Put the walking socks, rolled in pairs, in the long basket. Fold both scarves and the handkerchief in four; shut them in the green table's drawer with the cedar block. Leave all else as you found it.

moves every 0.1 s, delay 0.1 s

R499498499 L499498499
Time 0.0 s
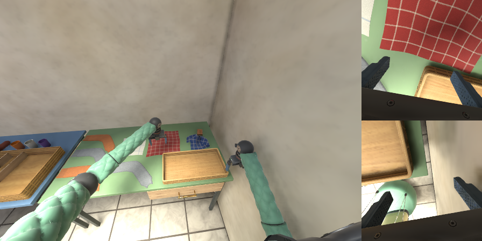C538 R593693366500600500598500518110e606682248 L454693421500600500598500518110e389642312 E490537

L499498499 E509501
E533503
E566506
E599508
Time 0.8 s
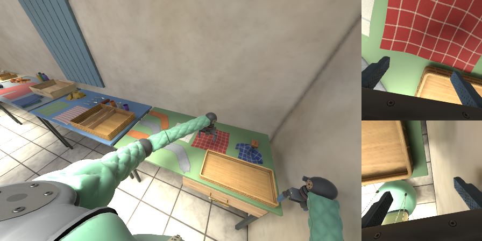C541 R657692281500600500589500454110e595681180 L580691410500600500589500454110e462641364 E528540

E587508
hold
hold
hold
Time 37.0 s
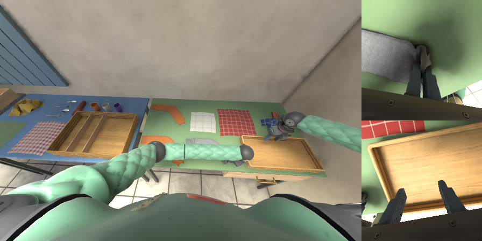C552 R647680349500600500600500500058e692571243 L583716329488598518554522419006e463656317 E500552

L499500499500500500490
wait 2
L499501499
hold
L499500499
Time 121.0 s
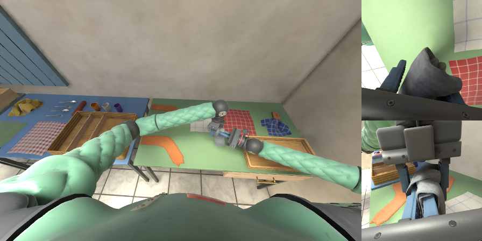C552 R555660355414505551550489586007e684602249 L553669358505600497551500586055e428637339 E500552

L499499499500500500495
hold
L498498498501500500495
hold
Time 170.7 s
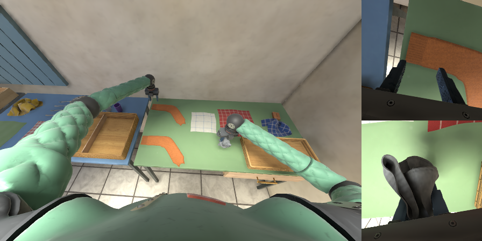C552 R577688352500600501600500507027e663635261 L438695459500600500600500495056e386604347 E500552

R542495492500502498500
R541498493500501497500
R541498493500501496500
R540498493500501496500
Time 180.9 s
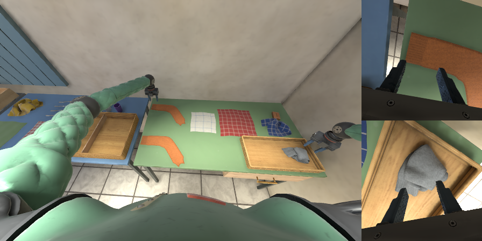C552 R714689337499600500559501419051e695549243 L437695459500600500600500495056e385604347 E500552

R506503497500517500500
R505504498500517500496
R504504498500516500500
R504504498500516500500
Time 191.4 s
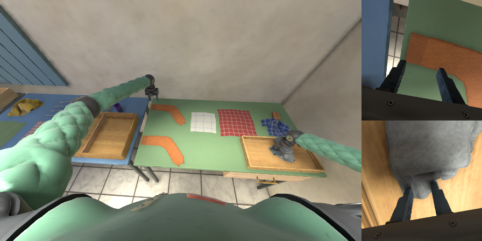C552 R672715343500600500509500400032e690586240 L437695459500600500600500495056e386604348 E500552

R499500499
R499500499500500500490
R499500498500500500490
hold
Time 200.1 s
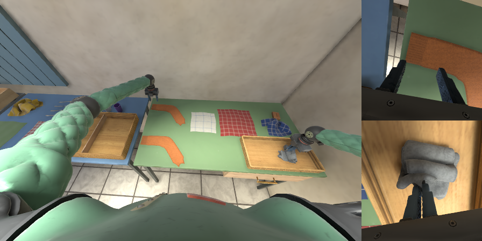C552 R690702341500600500500500400004e694567241 L437695459500600500600500495056e386604347 E500552

hold
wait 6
R501498499
R504498498
R506499497
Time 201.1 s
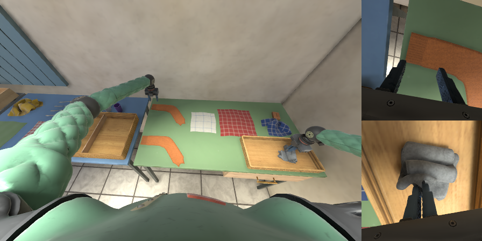C552 R691702341500600500500500400004e694567241 L437695459500600500600500495056e386604347 E500552

R507499497
R508500497
R509501497
R509502497
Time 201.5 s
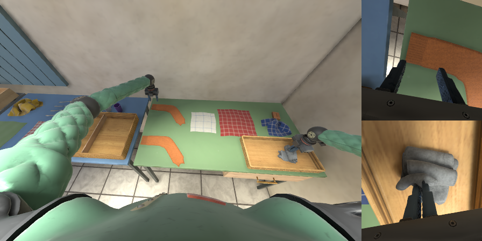C552 R694703340500600500500500400004e694567241 L437695459500600500600500495056e386604347 E500552

R508502498
R507503498
R505504498
R503504498
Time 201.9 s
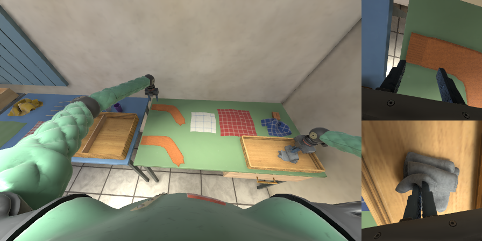C552 R698705340500600500500500400004e694570240 L437695459500600500600500495056e386604347 E500552

R502502498
R501500498
hold
hold
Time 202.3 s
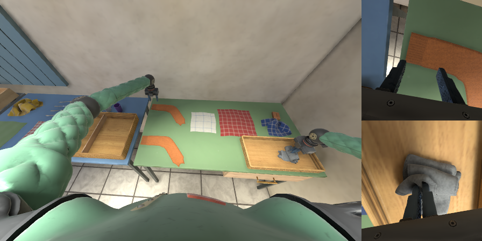C552 R699706339500600500500500400004e693571240 L437695459500600500600500495056e386604347 E500552

hold
R500498498501500500520
hold
hold
R499498499
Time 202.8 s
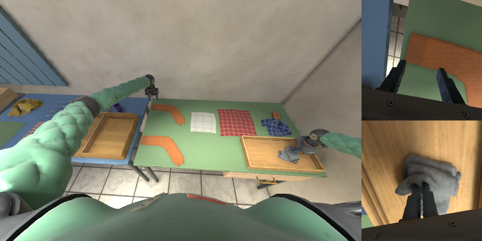C552 R699706339500600501500501400025e693570240 L437695459500600500600500495056e386604347 E500552

hold
hold
R499498498500500499520
hold
hold
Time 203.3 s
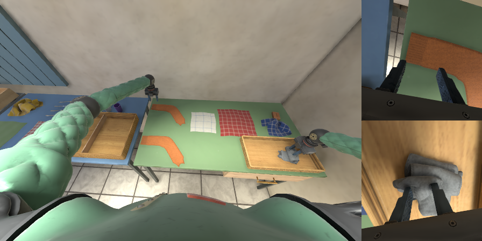C552 R699707339500600500500500400044e693570240 L437695459500600500600500495056e386604347 E500552

hold
R499496499500501500506
R499492499
R499486499
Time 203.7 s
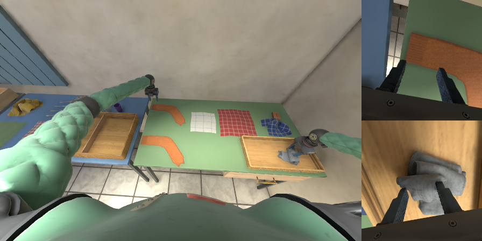C552 R699706339500600500500500400050e694569240 L437695459500600500600500495056e386604347 E500552

R497479498
R494475497
R495481497
hold
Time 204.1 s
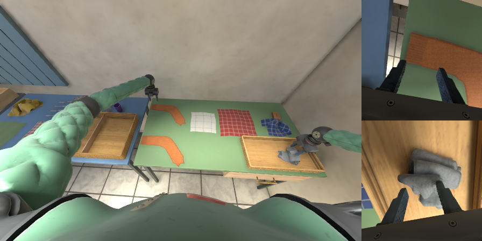C552 R697698339501600500500500400050e694559241 L437695459500600500600500495056e386604347 E500552

hold
hold
hold
hold
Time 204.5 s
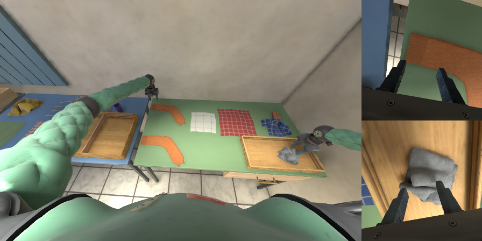C552 R697698339500600500500500400050e694560241 L437695459500600500600500495056e386604347 E500552

R496497497
R493496497500499500497
R489495497
R486494496
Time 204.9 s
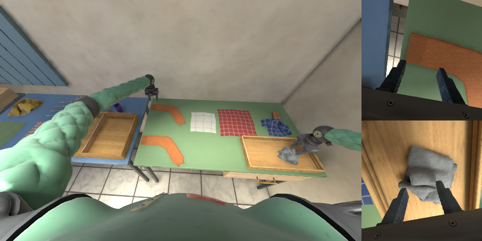C552 R696697338500600500500500400047e694558242 L437695459500600500600500495056e386604347 E500552

R484494495
R483494495
R483495495
R486495496
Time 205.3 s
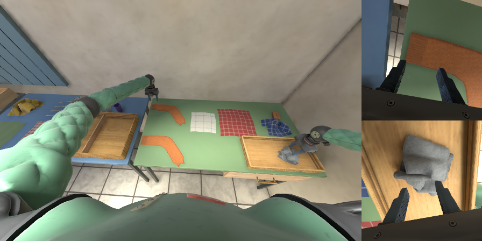C552 R689696337500600500500500400047e695555242 L437695459500600500600500495056e386604347 E500552

R488495496
R491496497
hold
R498498498
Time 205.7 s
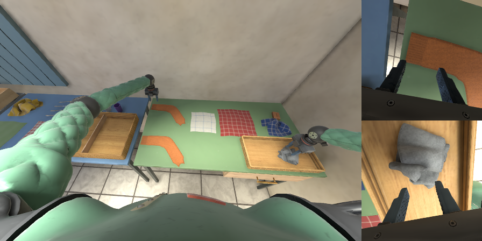C552 R685695336500600500500500400047e695553242 L437695459500600500600500495056e386604347 E500552

hold
hold
R501498499501497501500
R504498499502494501500
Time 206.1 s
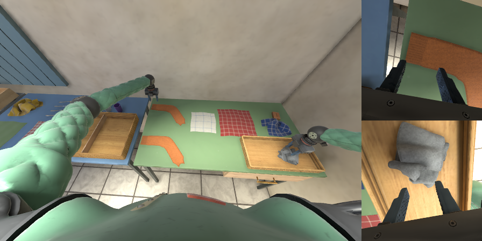C552 R685695336500600500500500400047e695553242 L437695459500600500600500495056e386604347 E500552

R507498499503491502500
R509498499504489503500
R510498499505487503500
R511498499506485503500
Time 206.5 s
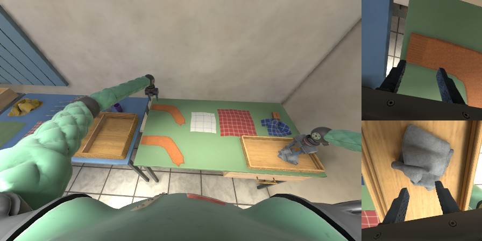C552 R688695336496600505515505401047e695549243 L437695459500600500600500495056e386604347 E500552

R511498498506484504500
R510498498505485504500
R510498499505485503500
R509498499505485503500
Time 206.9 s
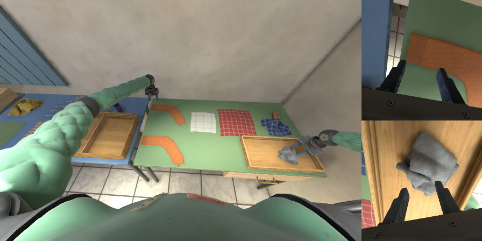C552 R693695336489599511536514408047e695547243 L437695459500600500600500495056e386604347 E500552

R509498499505485504500
R508498499506484504503
R508499498506484504500
R507498499505485503500
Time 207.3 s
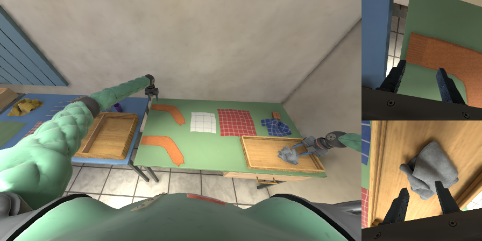C552 R697695336480597515555524420047e695548243 L437695459500600500600500495056e386604347 E500552

R507498499505485503500
R506499498505484504500
R506500498505484504500
R505500498505485505500
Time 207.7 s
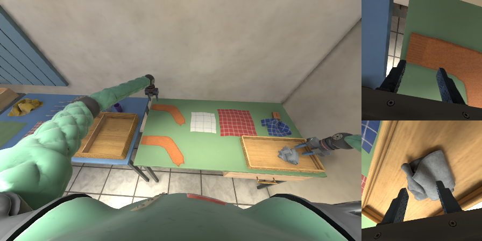C552 R701696336471594517570533437050e695551242 L437695459500600500600500495056e386604347 E500552

R506500498505485505500
R506501498505485505500
R505502498505485506500
R504503498505485506500
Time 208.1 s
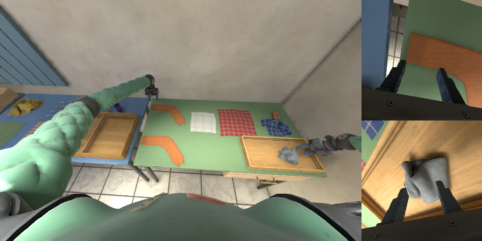C552 R703697336460590516579542456050e694559241 L437695459500600500600500495056e386604347 E500552

R503505498505485505500
R503506498504485505500
R501506498504486505500
R499509498504488504500
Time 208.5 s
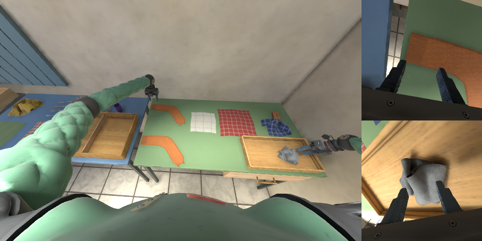C552 R705700336449586511583552478050e693572241 L437695459500600500600500495056e385604347 E500552

R497513498502493502500
R496516499
R496515499
R496512499
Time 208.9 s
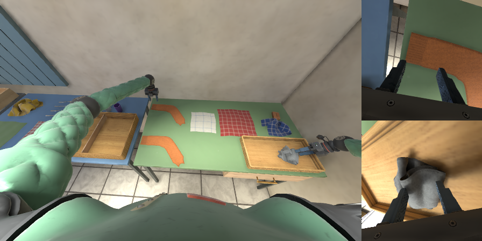C552 R704707336446584509582555486050e691581241 L437695459500600500600500495056e385604347 E500552

R497505499501500500497
R498501498500500500509
hold
hold
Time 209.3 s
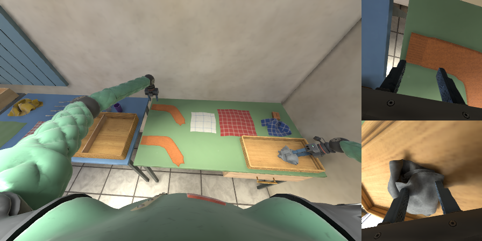C552 R704710336446584509582555486047e691583241 L437695459500600500600500495056e385604347 E500552

R500497499
hold
hold
hold
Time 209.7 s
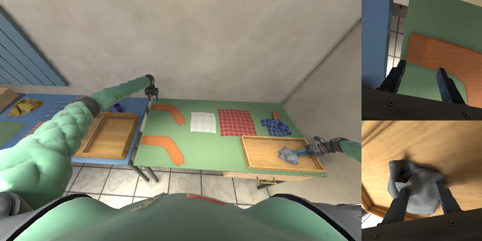C552 R704710336446584509582555486049e691584241 L437695459500600500600500495056e386604347 E500552

R497499498501501499500
R496501498501501499497
R495500499
R494501499500500500495
R494502499500500500495
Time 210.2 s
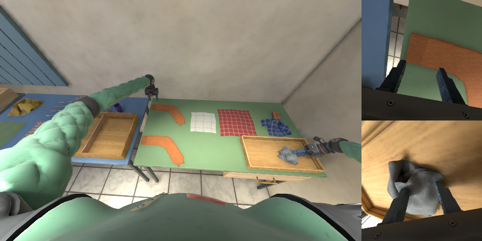C552 R703710337447584510583554486044e691583241 L437695459500600500600500495056e386604348 E500552

R496501499500500500495
R497501499500500500495
R497501498500500500495
R498500498500500501495
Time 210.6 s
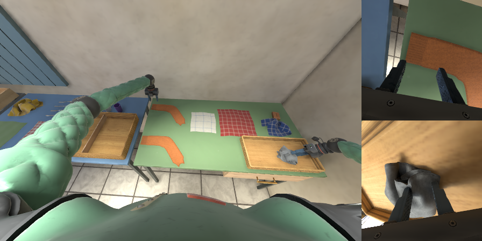C552 R702711337447584510583554486036e691584241 L437695459500600500600500495056e386604348 E500552

R498499498500500501496
hold
R498499498500500500495
R499499498
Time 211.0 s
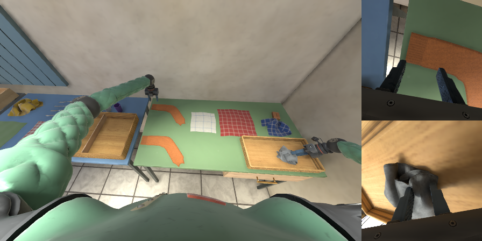C552 R702711337446584510583554486024e691584241 L437695459500600500600500495056e386604348 E500552

R500498499501500500496
hold
hold
R499498498
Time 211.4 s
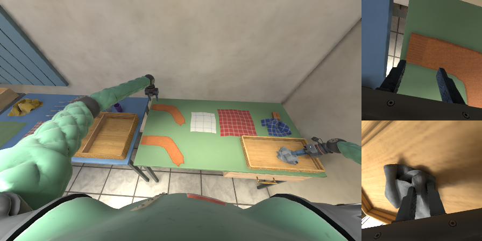C552 R702712337446584510583555486020e690584241 L437695459500600500600500495056e386604347 E500552

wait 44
R499498498500500500495
hold
R500498499
R500498499500500499495
hold
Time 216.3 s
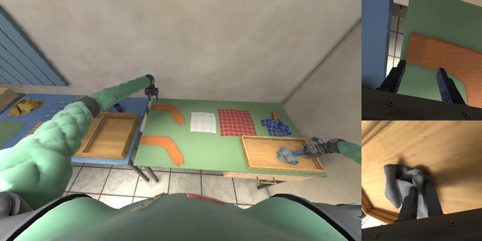C552 R702712337447584510583554486011e690584241 L437695459500600500600500495056e386604347 E500552

R499497498500500500497
hold
hold
R499498499500500500497
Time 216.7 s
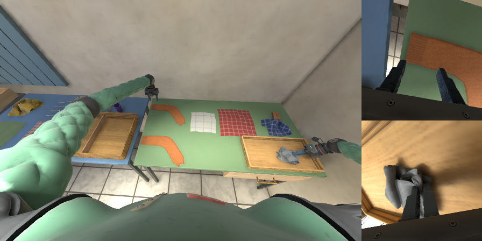C552 R702711336446584510583554486008e691584241 L437695459500600500600500495056e386604347 E500552

hold
hold
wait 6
R499496498500500497500
R498493498500500495500
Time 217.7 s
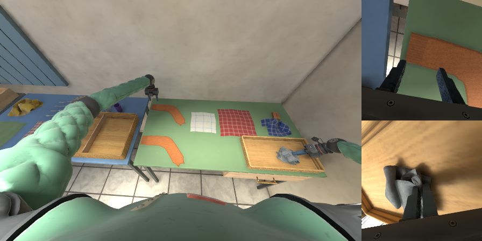C552 R702711337446584510583554486006e690584241 L437695459500600500600500495056e386604347 E500552

R497489499499500493500
R497488499498500490500
R497486499498500488500
R496487498498500487500
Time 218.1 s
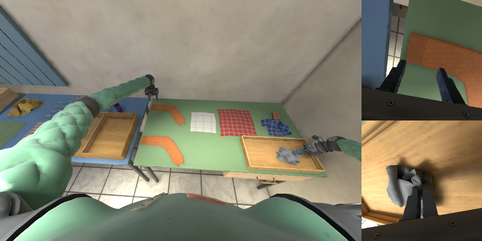C552 R701708337458590508589543485006e693573241 L437695459500600500600500495056e385604347 E500552

R495488499498500487500
R495488499498499486500
R495489500498499486500
R494490499497500487500
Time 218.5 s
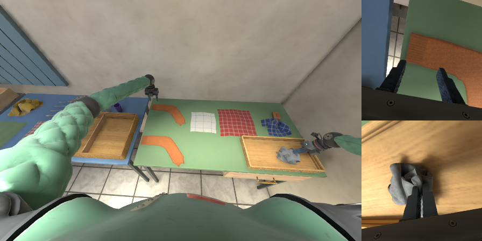C552 R700704337477597505596524484006e694563241 L437695459500600500600500495056e386604347 E500552

R494491499497500487500
R493491500498500487500
R492492500498500487500
R493492500498500487500
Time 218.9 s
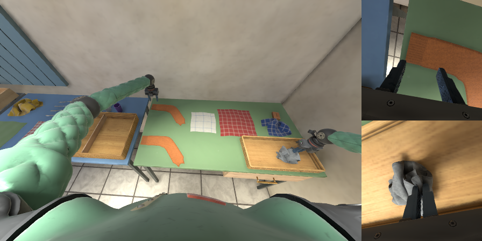C552 R697701337495600501599505483005e694560242 L437695459500600500600500495056e386604347 E500552

R493493500498500487500
R494495500498500488500
R494496500498500491500
R495497499499500494500
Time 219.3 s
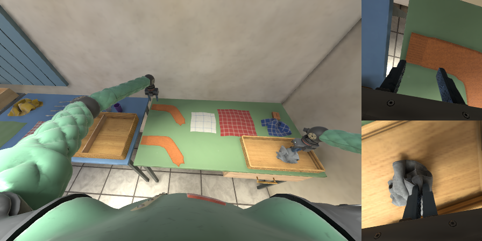C552 R695699338513599498598487484005e694561242 L437695459500600500600500495056e386604347 E500552

hold
R499498499500500499500
R499498499
hold
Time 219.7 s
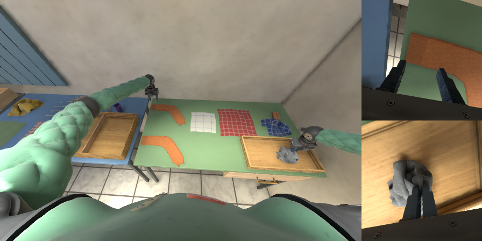C552 R694699338517598497597483484005e694562242 L437695459500600500600500495056e386604347 E500552

hold
hold
R497497499500500498500
R495497499499500495500
R493497500499500492500
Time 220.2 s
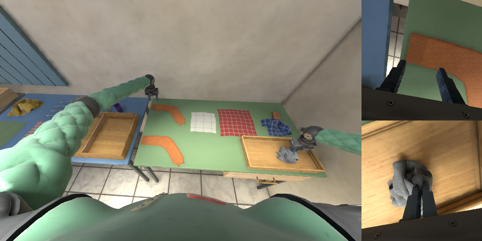C552 R693699338519598497597481484005e694563242 L437695459500600500600500495056e386604347 E500552

R491497501498500490500
R489496501498500489500
R488497501498501488500
R488497500498501487500
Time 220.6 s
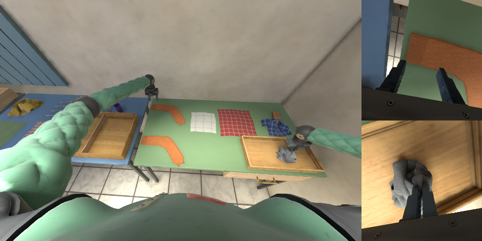C552 R690698339531595495594469484005e694567242 L437695459500600500600500495056e386604347 E500552

R488497501498500487500
R488496501498500487500
R488497501498500488500
R489500501498500489500
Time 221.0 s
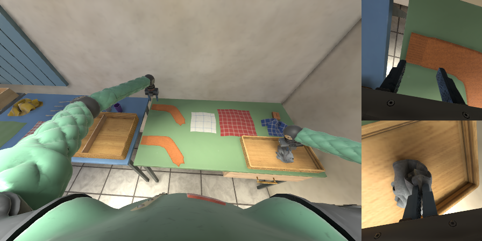C552 R685697339550586491585450485005e692580244 L437695459500600500600500495056e386604347 E500552

R489502501498500489500
R488504500498500489500
R488505500499500490500
R489505501499500490500
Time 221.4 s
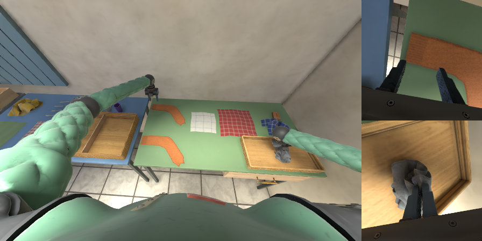C552 R680699340562577489576437487005e688591246 L437695459500600500600500495056e386604347 E500552

R489506501498500490500
R490507500498500491500
R491507500499500492500
R492506500499500493500
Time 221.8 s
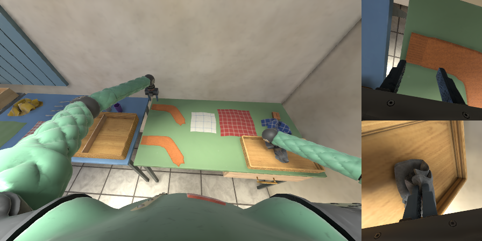C552 R676703341572568487567427488005e684602249 L437695459500600500600500495056e386604347 E500552

R492506500499500494500
R494505500499500496500
R496504499500500497500
R498501499
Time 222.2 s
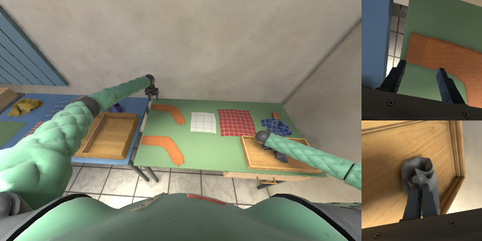C552 R674706341577562486561422489005e682608251 L437695459500600500600500495056e386604347 E500552

hold
hold
hold
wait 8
R497501500500499500490
